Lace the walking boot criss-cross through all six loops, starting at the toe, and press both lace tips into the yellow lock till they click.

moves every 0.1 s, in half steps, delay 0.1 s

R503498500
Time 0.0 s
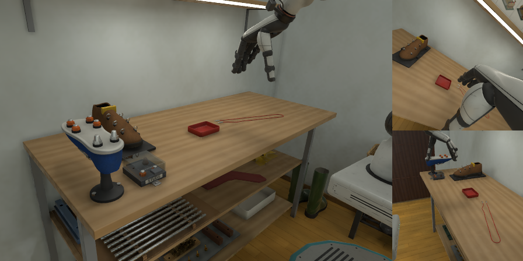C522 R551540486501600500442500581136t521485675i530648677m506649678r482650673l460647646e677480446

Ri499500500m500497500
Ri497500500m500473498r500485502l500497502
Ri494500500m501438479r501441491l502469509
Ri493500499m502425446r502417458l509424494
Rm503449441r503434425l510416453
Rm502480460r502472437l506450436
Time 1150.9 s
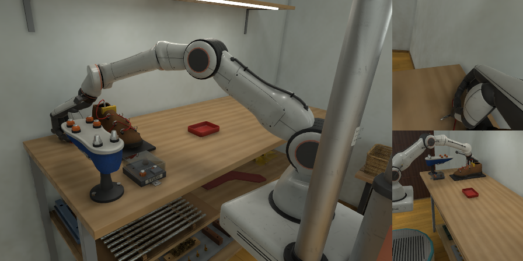C522 R386614484500600501402499519000t524553654i528570656m509564589r486561579l469559572e510523436

hold
hold
hold
hold
hold
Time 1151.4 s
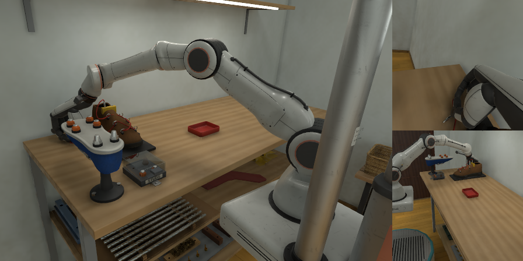C522 R386614484500600501402499519000t524553654i528570656m509564589r486561579l469559572e510523436

hold
hold
hold
hold
hold
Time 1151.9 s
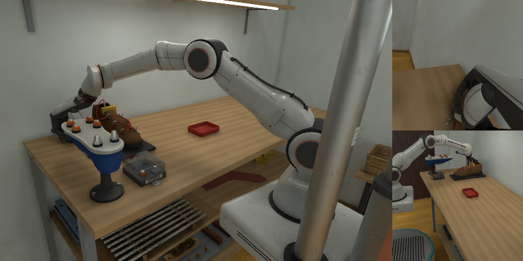C522 R386614484500600501402499519000t524553654i528570656m509564589r486561579l469559572e510523436

hold
hold
hold
hold
hold
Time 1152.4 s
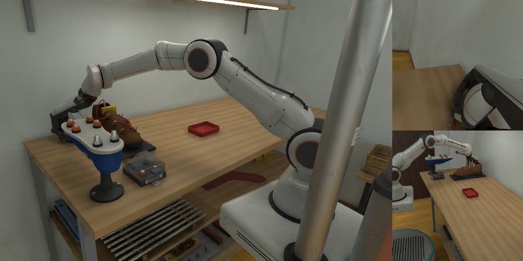C522 R386614484500600501402499519000t524553654i528570656m509564589r486561579l469559572e510523436

hold
hold
hold
hold
hold
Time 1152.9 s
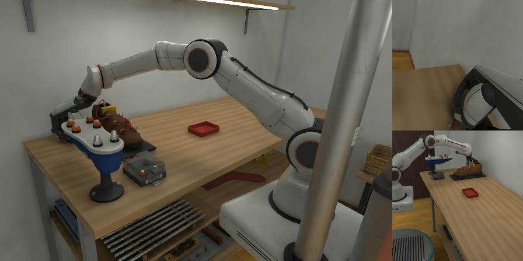C522 R386614484500600501402499519000t524553654i528570656m509564589r486561579l469559572e510523436

hold
hold
hold
hold
hold
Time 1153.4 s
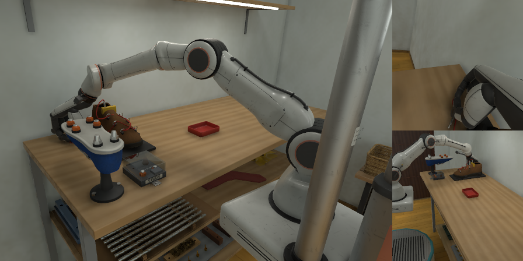C522 R386614484500600501402499519000t524553654i527570656m509564589r486561579l469559572e510523436

hold
hold
hold
hold
hold
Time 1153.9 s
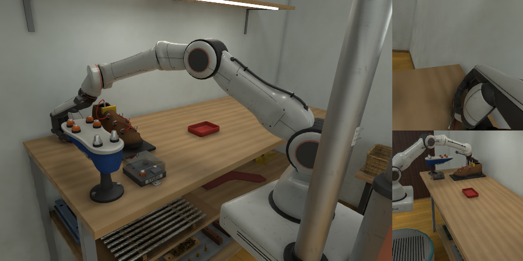C522 R386614484500600501402499519000t524553654i527570656m509564589r486561579l469559572e510523436

hold
hold
hold
hold
hold
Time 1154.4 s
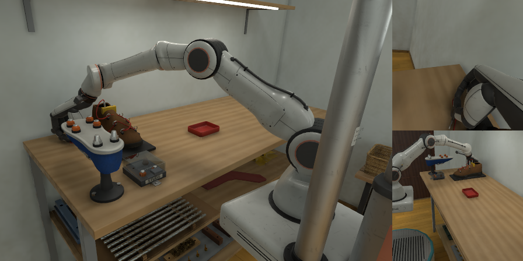C522 R386614484500600501402499519000t524553654i527570656m509564589r486561579l469559572e510523436

hold
hold
hold
hold
R503488497
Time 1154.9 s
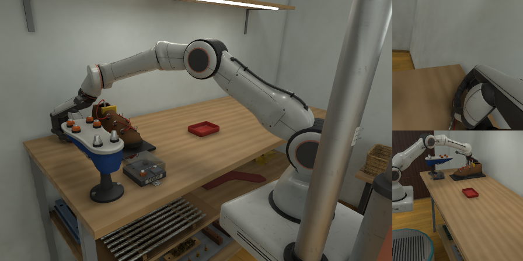C522 R386614484500600501402499519000t524553654i528570656m509564589r486561579l469559572e510523436

R500478494500498500500
R502460490500496500500
R502450487500496500500m500500501r500500501l501500501
R501442483499496501500
R498448477499496499500
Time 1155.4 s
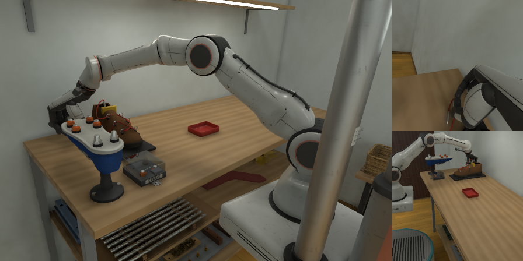C522 R386604481499600501401499516000t524553654i527570656m509564590r486561580l469559573e511520434

R496454471499496499500m500500501
R493464463
R492472456r500499500
R492476456
R493484463
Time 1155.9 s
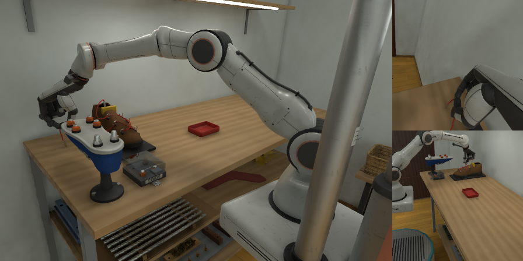C522 R383595471500600500401500515000t524553654i527570656m509564591r486560581l469559573e512517430

R494494473
R498510489
R501522501
R504532513t500504499
R505536517
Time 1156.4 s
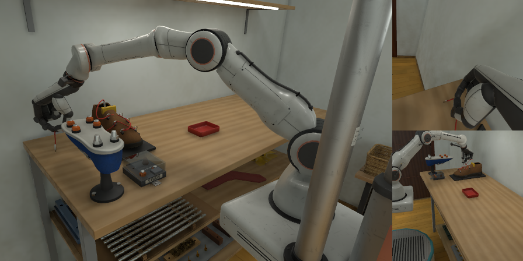C522 R382599469500600500401500515000t524554655i527570656m509564591r486560581l469559573e511518429

R506534522
R506532524t501504498
R506532527l501499501
R507528526
R506524524
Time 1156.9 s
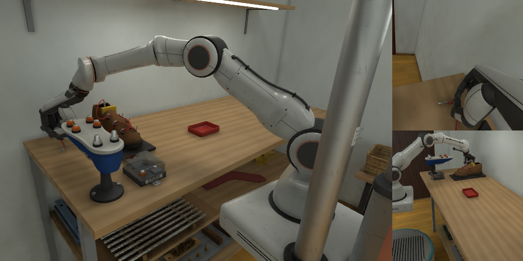C522 R383608475500600500401500515000t524554655i527571656m509564591r486560581l469558574e509522433

R506520524
R506516524
R506514522
R505510514
R504504510
